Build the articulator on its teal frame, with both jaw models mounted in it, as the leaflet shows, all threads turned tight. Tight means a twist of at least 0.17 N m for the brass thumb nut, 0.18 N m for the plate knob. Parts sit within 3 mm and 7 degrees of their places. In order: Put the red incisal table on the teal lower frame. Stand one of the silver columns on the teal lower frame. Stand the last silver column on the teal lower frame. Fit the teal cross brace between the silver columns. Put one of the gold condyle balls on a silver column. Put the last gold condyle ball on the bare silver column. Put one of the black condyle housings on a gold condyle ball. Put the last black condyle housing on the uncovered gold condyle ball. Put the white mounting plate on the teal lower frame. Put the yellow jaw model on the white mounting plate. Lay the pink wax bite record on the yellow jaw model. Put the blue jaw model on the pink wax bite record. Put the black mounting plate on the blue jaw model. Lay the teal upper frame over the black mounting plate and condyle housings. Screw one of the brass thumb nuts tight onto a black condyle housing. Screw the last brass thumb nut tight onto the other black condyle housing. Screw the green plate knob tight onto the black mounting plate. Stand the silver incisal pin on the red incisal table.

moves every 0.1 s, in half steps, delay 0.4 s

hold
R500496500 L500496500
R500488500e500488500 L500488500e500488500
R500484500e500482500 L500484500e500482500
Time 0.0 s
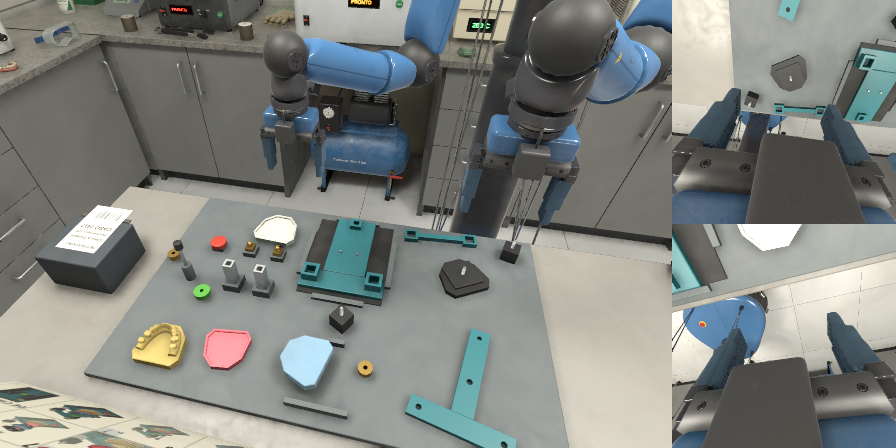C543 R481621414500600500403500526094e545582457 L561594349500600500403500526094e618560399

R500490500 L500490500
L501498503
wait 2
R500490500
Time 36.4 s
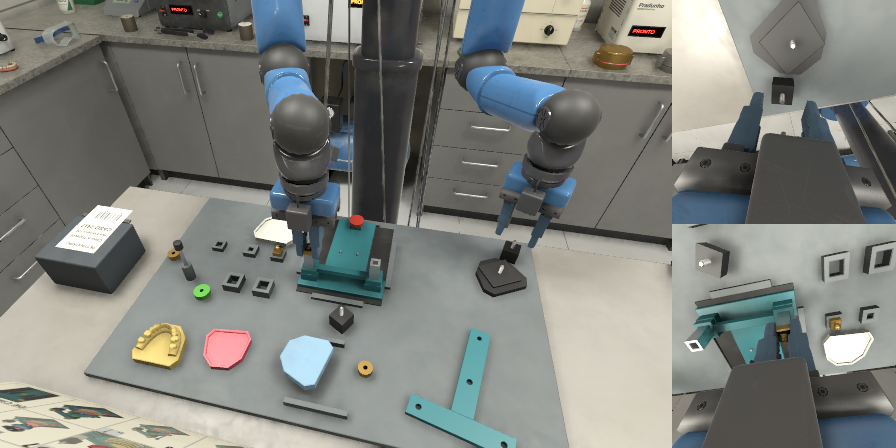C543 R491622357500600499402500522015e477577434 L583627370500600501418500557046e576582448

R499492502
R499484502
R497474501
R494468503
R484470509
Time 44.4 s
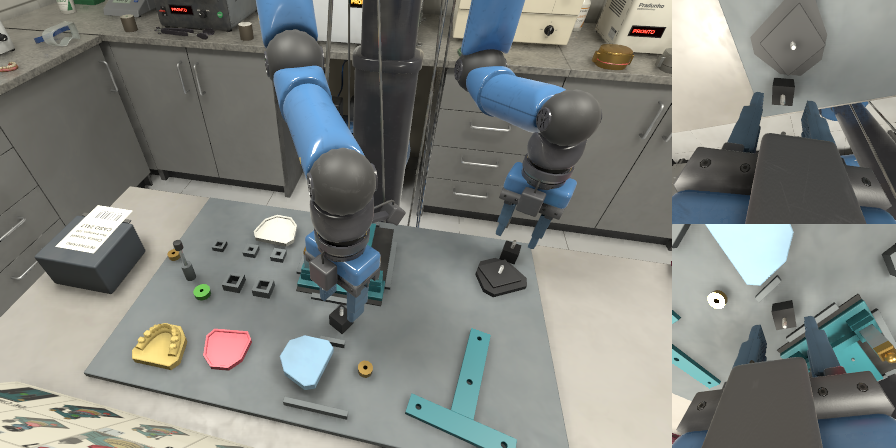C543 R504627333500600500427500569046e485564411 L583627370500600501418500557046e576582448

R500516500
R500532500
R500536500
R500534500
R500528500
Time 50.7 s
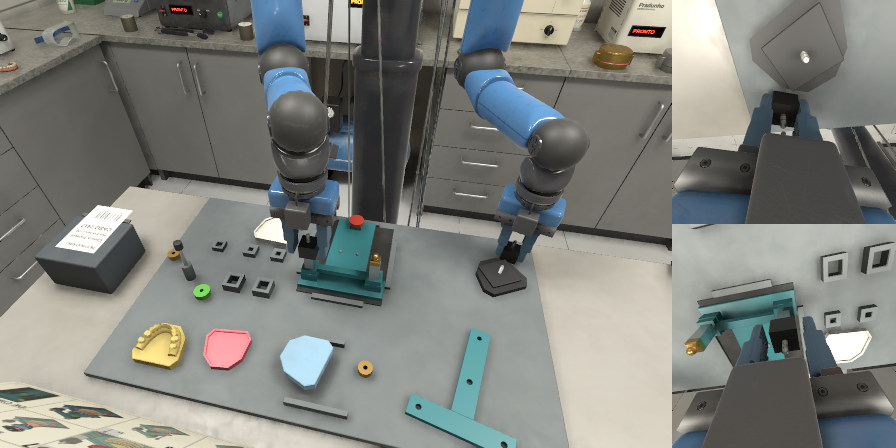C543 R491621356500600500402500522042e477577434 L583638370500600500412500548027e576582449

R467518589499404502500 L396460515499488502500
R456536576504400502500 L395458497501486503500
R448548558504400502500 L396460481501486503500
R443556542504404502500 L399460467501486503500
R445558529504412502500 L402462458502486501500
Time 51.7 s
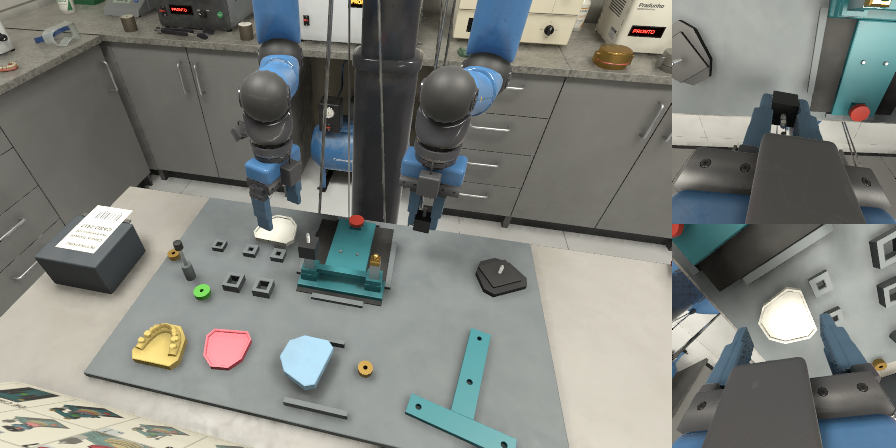C543 R474628386500600499455499410078e471582465 L537619371500600498406500533027e576582439

L479498463500498500500
L491500484
hold
hold
L502498501
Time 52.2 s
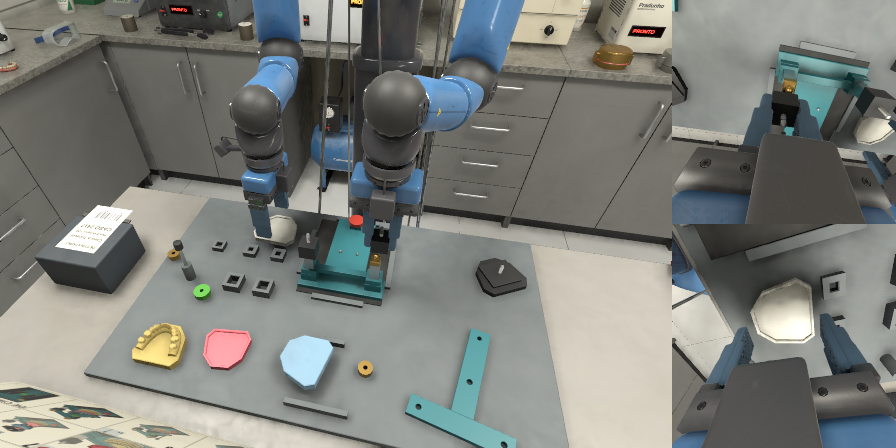C543 R471632387500600500473500404078e471582466 L519614353500600500402500522027e561578417

hold
L500502500
L500506500
L500506500
L500506500
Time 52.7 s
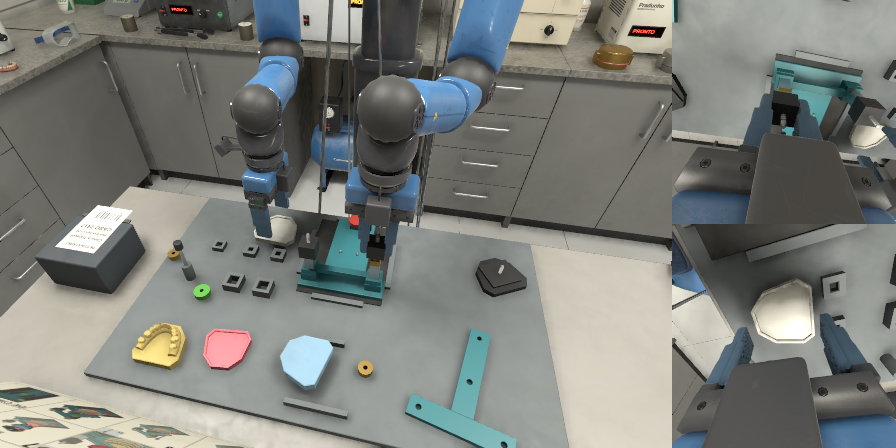C543 R471632387500600500473500404078e471582466 L518614351500600500402500521027e560577415

L500512500
L500518500
L502520501
L500520500
L500512500
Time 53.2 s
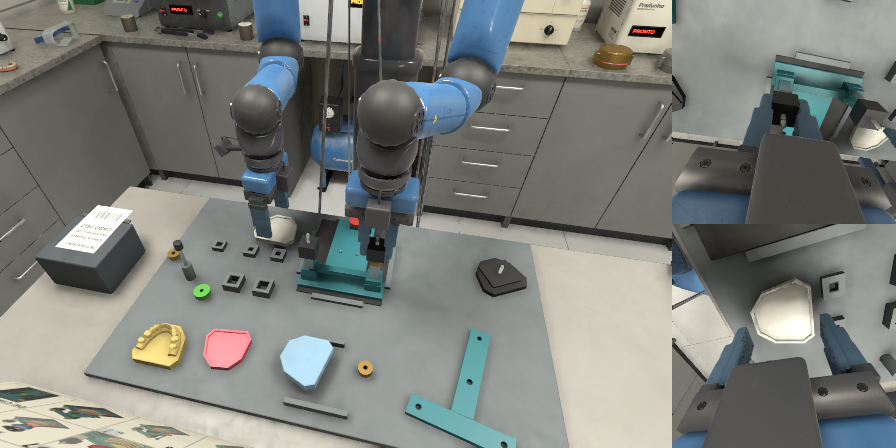C543 R471632387500600500473500404078e471582466 L518616350500600500402500521027e560577415

L499506502
hold
hold
hold
R500512500 L500502500500500500515
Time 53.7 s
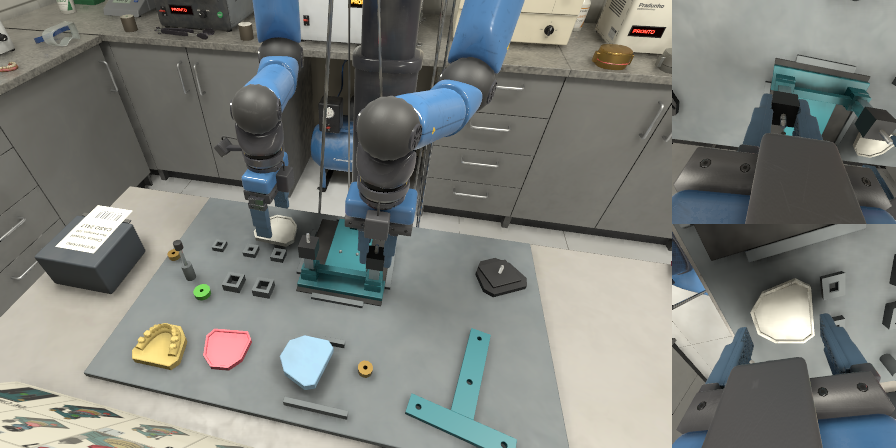C543 R471632387500600500473500404078e471582466 L518620350500600500402500521027e561577416

R500524500
R500528500
R500526500500500500460 L502502501
R500518500500500500460
R500508500500500500460
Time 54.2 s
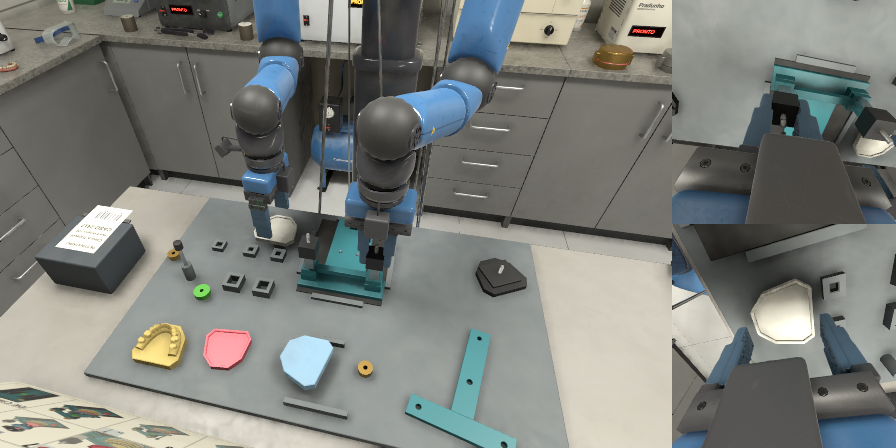C543 R471633387500600500473500404078e471582466 L518620351500600500402500521027e561577416

hold
hold
R502500501500500500490
R502500501500500500490
R500500500500500500490
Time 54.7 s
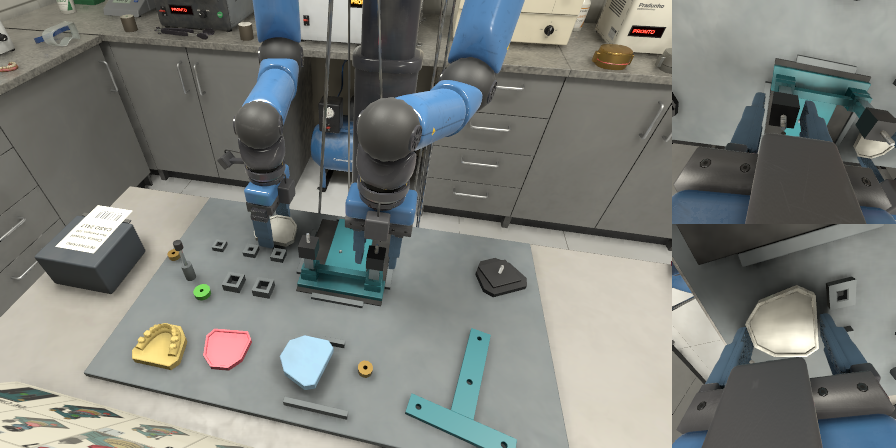C543 R471639387500600500473500404078e471582466 L518621351500600500402500521042e561577417

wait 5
R510488494 L500482500
R525476488 L501462494
R554468477500498500500 L506450460
R582468468500496500500 L517450427500500500540
R595478461500494500500 L550474425500500500540
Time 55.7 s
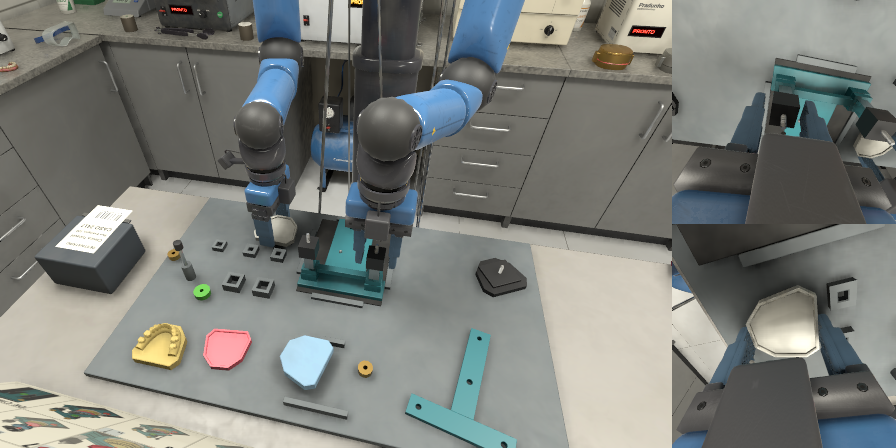C543 R471639387500600501473501404072e471582466 L518620351500600500402500521042e561577417

R595492456500494500500 L585500442500504500540
R590502456 L605514471500524500540
R580508458498496499500 L611518502500546500539
R559510468499496497500 L610520529500558500500
R535506483 L606518545498562499500
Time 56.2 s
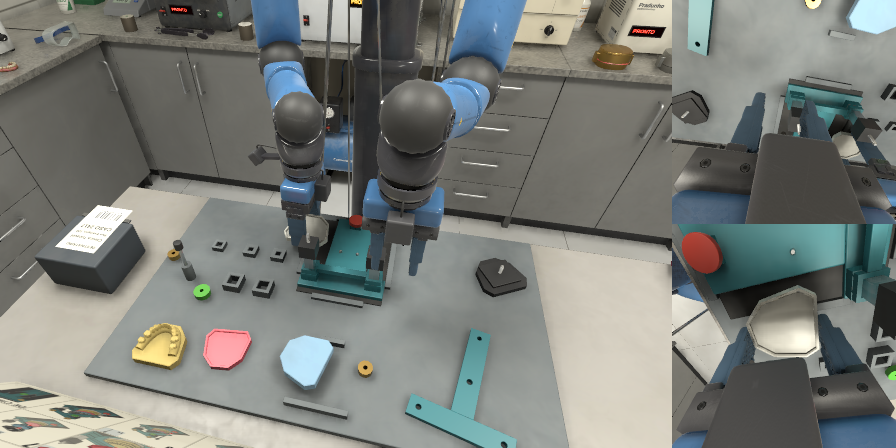C543 R490632379499600500476500403072e473582458 L526611337500600500402500522046e559574407

R514504492498498499500 L599516557499564497500
L592514565499566497500
R498500499500500500500 L583514569501566498500
R500498500 L571514566501562498500
L547514547501550498500
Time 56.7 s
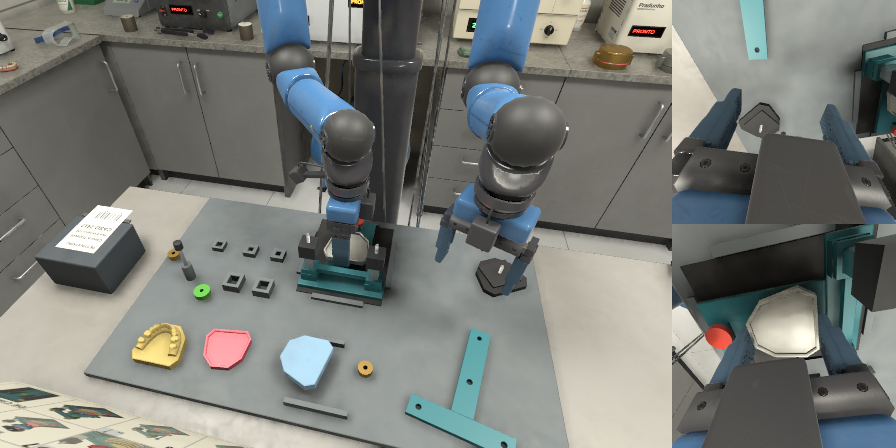C543 R507634370500600500479500402072e478580445 L556616341499600500423499564092e571578415

L524514527500534500500
L508508511500518500500
hold
L498500499
hold
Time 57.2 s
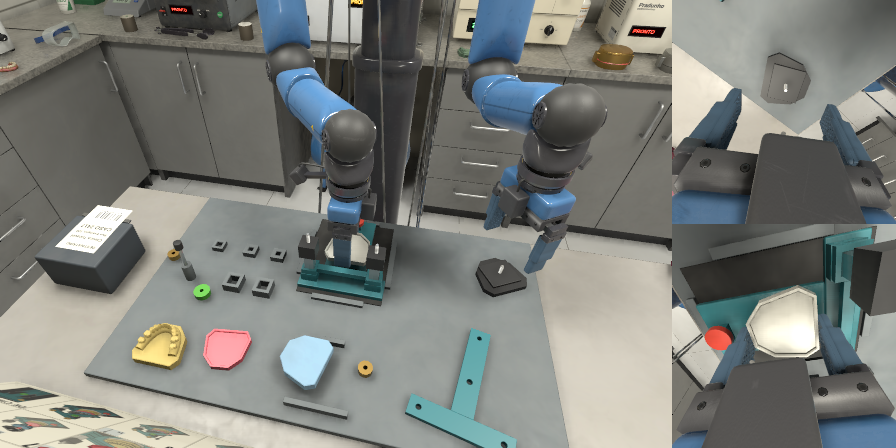C543 R507634370500600500479500402072e479580444 L574619357500600500468500595092e576582433

hold
R499502502
R499504502
R499506502
R500506500
R500506500
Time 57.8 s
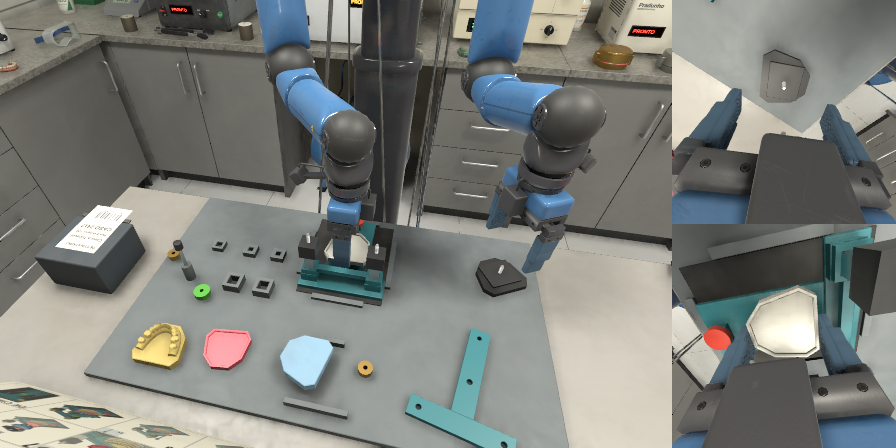C543 R507634370500600500479500402072e479580445 L574620357500600500472500596092e577582435

R500506500
R500504500
hold
hold
hold
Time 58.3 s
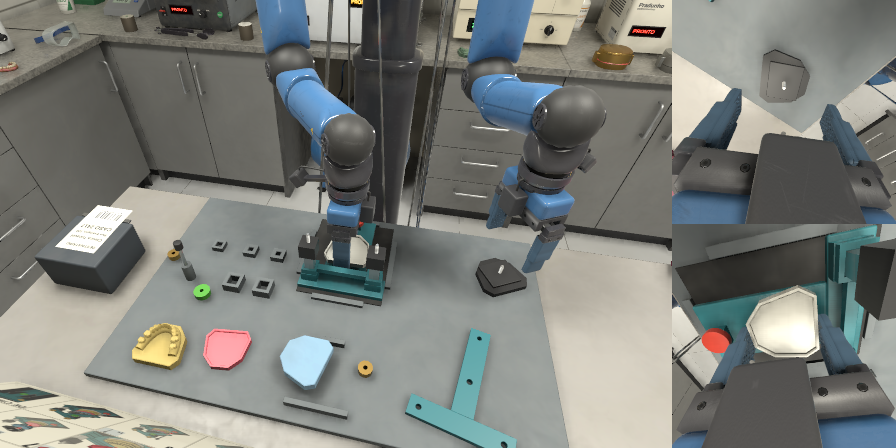C543 R506636370500600500479500402072e479580445 L574620357500600500472500596092e577582435

R500504500500500500510
R500504500500500500509
hold
hold
hold
hold
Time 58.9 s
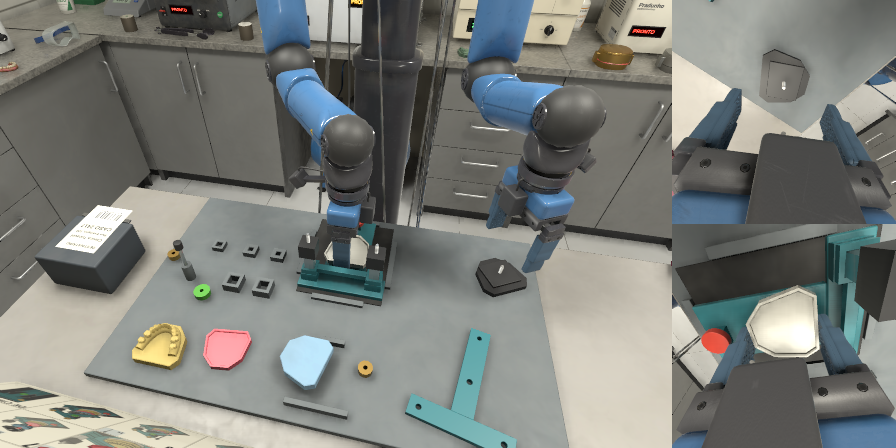C543 R506636370500600500479500402072e479580444 L574620357500600500472500596092e577582435

R500488500
R499468497
R494442478
R485420448
R474412426500500500503
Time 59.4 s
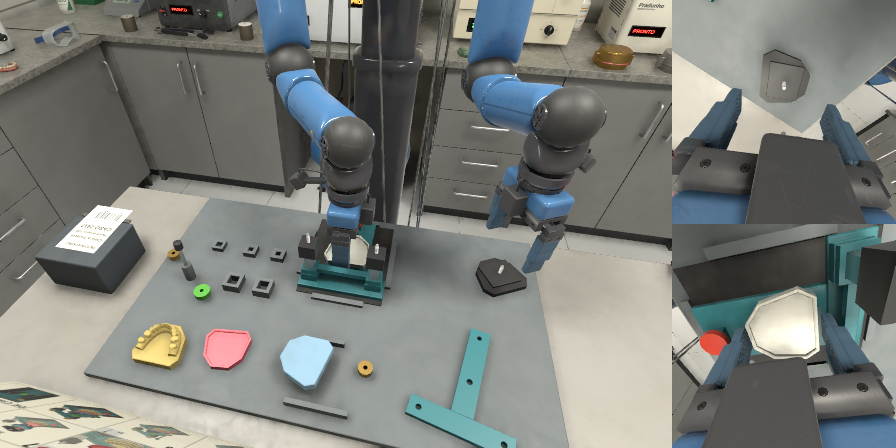C543 R506636370500600500479500402081e479580445 L574620357500600500472500596092e577582435

R464416416
R445432417
R422452427
R400476440
R390498451
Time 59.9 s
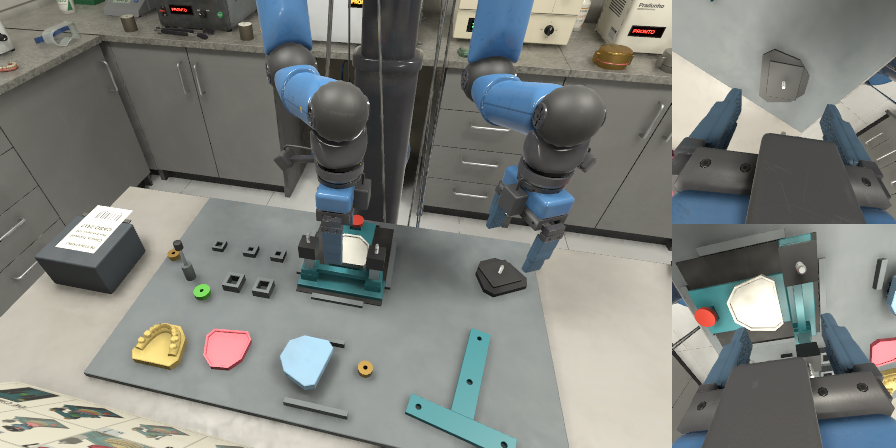C543 R502617358500600500479500402081e480577435 L575620358500600500472500596092e577582435

R384512457
R385522460
R386526458
R387528456
R392528456
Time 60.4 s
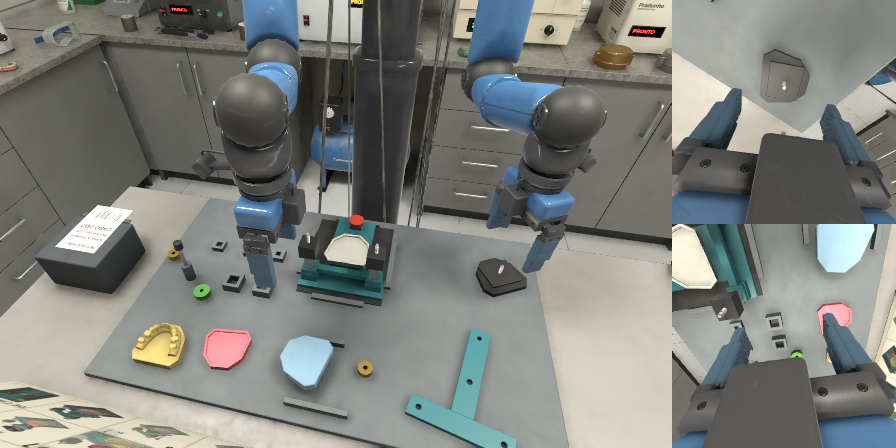C543 R477609340500600500479501402084e475570418 L574620357500600500472500596092e577582435

R396528456
R416522463
R446514475
R471508486
hold
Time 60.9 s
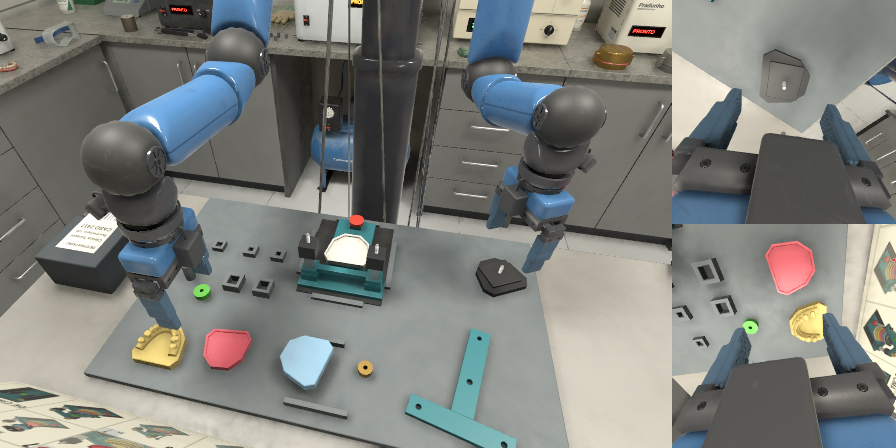C543 R446617328501600501479501402084e462562408 L575620357500600500472500596092e577582435

R501500498
hold
hold
R500504500 L500504500
R500518500e502520501 L500518500e500518500
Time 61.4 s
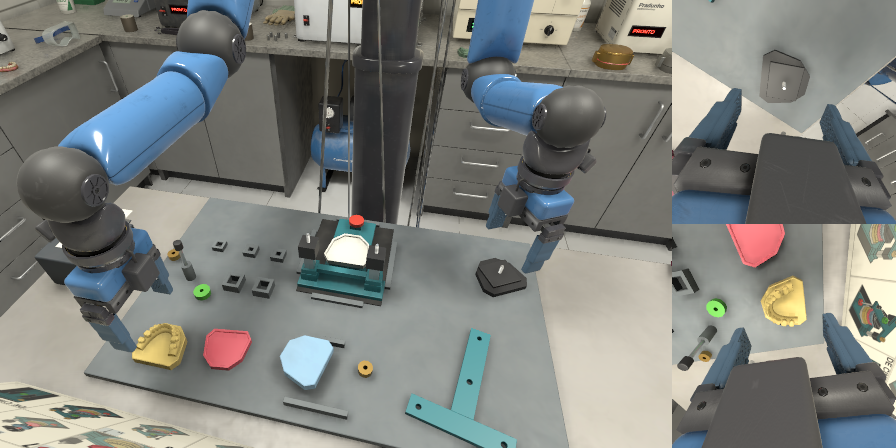C543 R435620323500600500479500402084e455554400 L574620357500600500472500596092e577582435

R500532500e502538501 L499532502e500536500
R502540501e501546503 L499540502e500544500
R500536500e500540500 L500536500e500538500
R500526500e500528500 L500526500e500526500
hold
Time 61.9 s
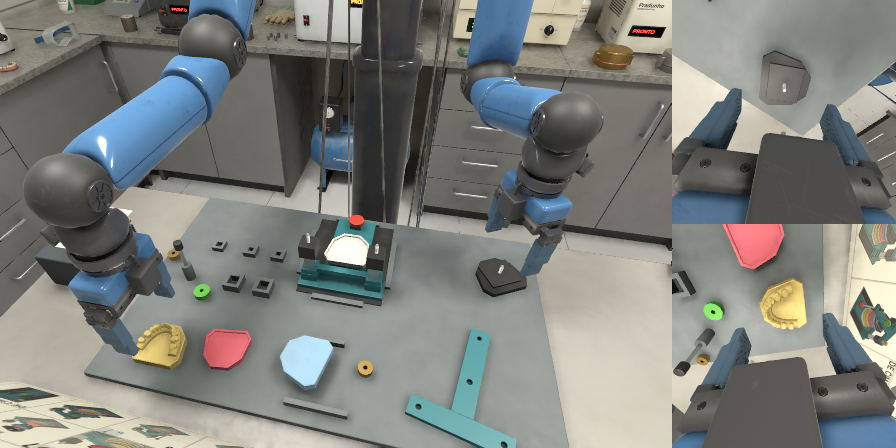C543 R435623323500600500479500402084e455555400 L574623357500600500472500596092e577583435

hold
hold
hold
hold
R500514500
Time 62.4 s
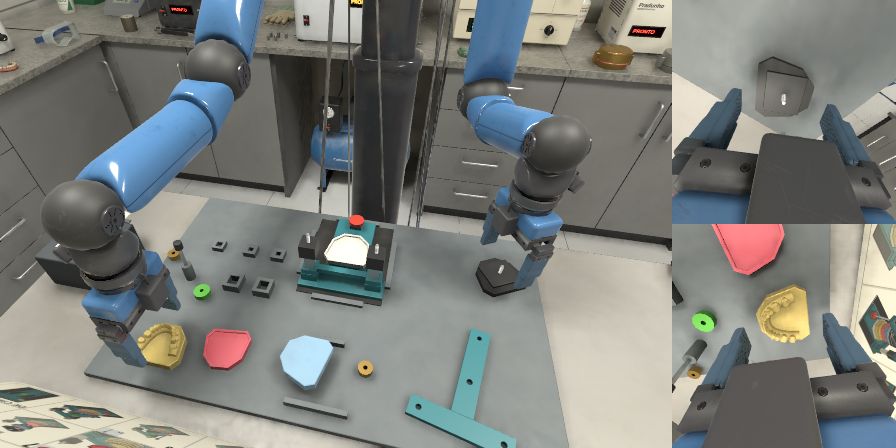C543 R435630323500600500479500402084e455564400 L574630357500600500472500596092e577592435

R501528503
R501532503
R500532500
R500524500
R502516501500500500460
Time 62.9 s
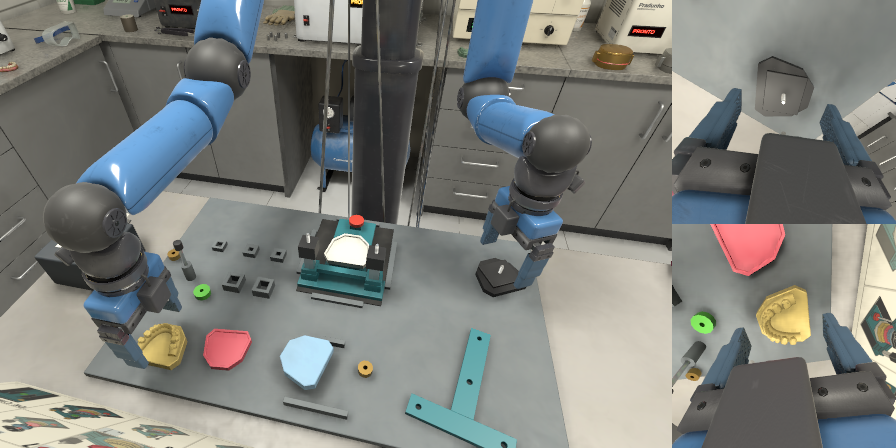C543 R435632323500600500479500402084e455564400 L574630357500600500472500596092e577592435

R500510500500500500460
R500506500500500500460
hold
R500498500500500500460
R500498500500500500490
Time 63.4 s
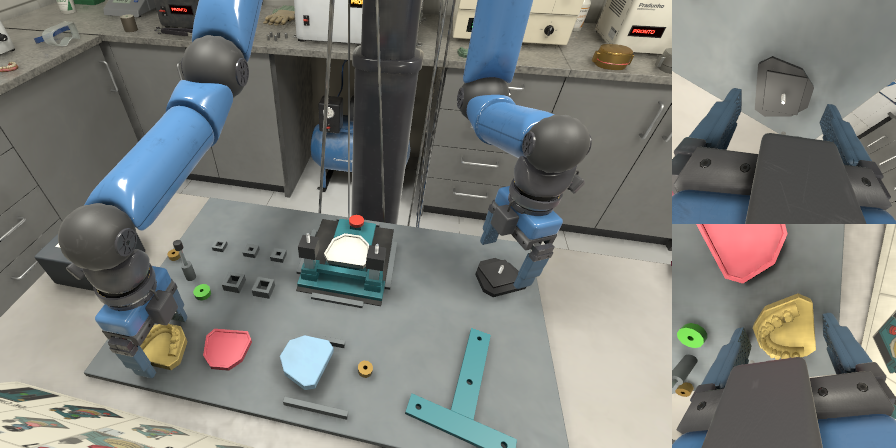C543 R435639323500600500479500402084e455562399 L574630357500600500472500596092e577592435

R500498500500500500490
R500498500500500500490
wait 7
R507484513
R516472529
R530470553
R542472573 L502498501
